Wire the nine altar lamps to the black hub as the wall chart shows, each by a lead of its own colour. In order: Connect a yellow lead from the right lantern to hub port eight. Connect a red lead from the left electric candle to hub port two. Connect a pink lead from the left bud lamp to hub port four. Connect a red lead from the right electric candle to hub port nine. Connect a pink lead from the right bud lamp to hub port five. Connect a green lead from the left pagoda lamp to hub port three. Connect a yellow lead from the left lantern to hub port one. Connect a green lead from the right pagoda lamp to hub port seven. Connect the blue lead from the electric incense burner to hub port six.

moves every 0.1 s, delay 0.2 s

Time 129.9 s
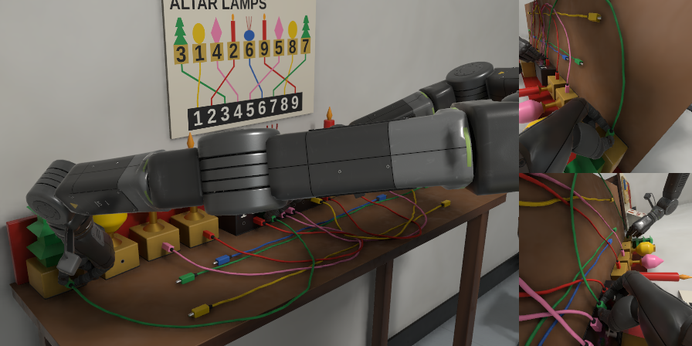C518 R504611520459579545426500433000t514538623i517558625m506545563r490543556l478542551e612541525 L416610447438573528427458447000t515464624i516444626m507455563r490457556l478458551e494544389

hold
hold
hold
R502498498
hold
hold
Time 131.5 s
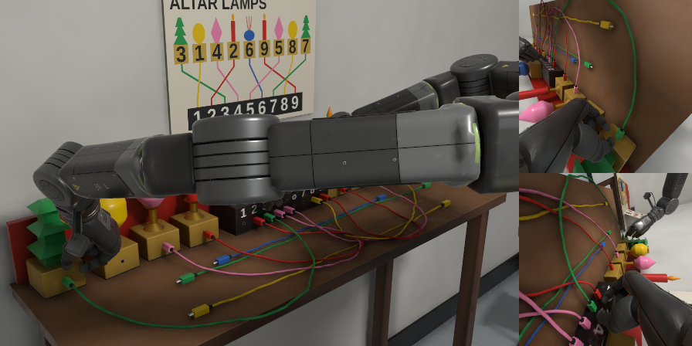C518 R507599518461579547424500435007t514532624i515563625m506545563r490543556l478542551e616535528 L421600447437573526429458443009t515470624i515437625m507455564r490458557l478459551e493534377

R549471498501521500500m500499506r500498506l501499506 L538470470506479500500m499501507r500502507l501501506
R558480503501526500500m500501503r500499505l500499504 L539479473508475500500m499500505r500501505
R565490509500529500500m500501504l501499504 L540490478509472500500m499500505l500501504
R571497513501531500500l500500502e535504511 L541496484510470500500m500500502r500500502l500500502
R572500517501531500500r500500501e534502509 L540498490509470500500m500500501
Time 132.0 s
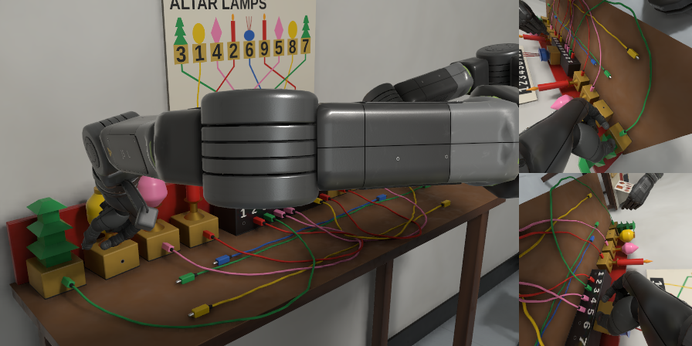C518 R531587518479579558406500466009t515530624i515564625m507544572r490540565l478539558e632532535 L437587433429570510454465418009t515470624i515436625m506457573r490460565l479461558e500528347

R573501520501531499500r500500501e535501508 L539500494509470500500m500500501
R574502523501531499500m500500501e536502506 L537500497509470500500
R575503525501531499500e539504505 L537500499510469500500
R574503527501530499500e541504503 L536499501510469501500
R574504530500531498500e542503501 L536501503510469501500
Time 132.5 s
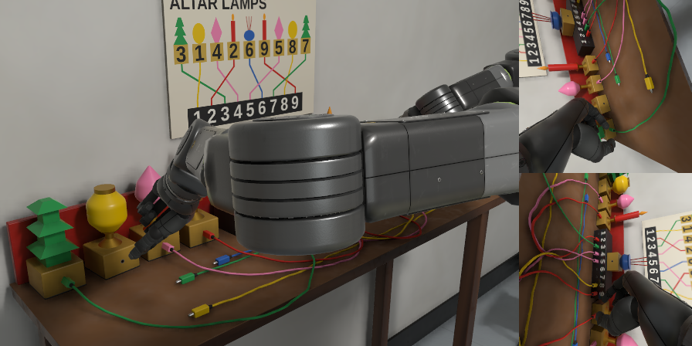C518 R566587528508578562401499514009t515530624i515564625m507544574r490540566l478539559e651534539 L455587429431571486499479402009t515470624i515436625m506457574r490460566l478461559e505530339

R572504532500531498500e543502499 L533500506510470501500
R570505536500531498500e544502496 L531502509510469500500
R563510537501529498500e540504494 L527506510509470500500e480500541
R550521534501525498500 L520518510507475500500
R535532528500520499500 L513530509505481500500
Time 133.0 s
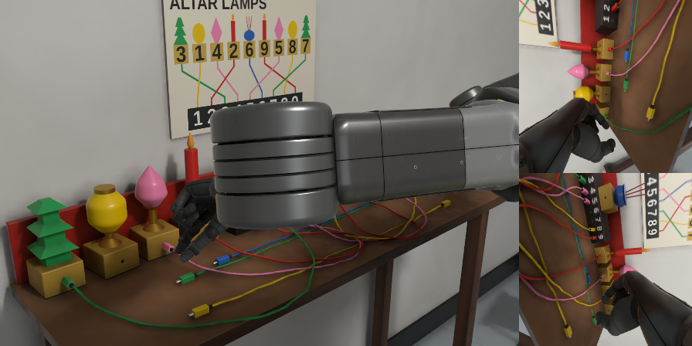C518 R600589542537578551420499559009t515530624i515564625m507544574r490540566l478539559e672535538 L471589431442574465546495412009t515470624i515436625m506457574r490460566l478461559e499529351

R521538520500513499500 L506537507503487500500
R513538513500508499500 L504537504502491500500
R508532507501505499500 L502532502502495500500
R505523504 L502523501501497500500
R503511501 L502511500
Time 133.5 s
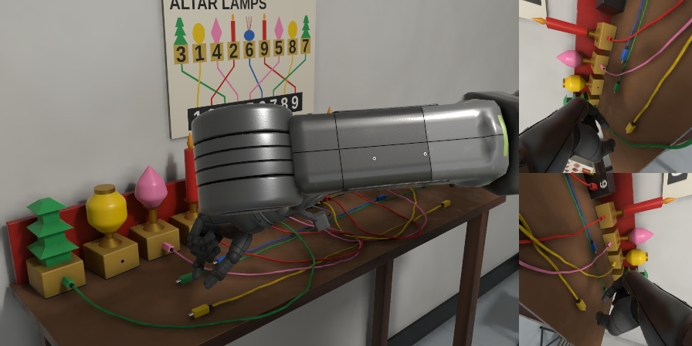C518 R612605551548577542434500575009t515530624i515564625m507544574r490540566l478539559e676542536 L475604433451576458564499424009t515470624i515436625m506457574r490460566l478461559e494535364

L501503499
hold
hold
hold
hold
hold
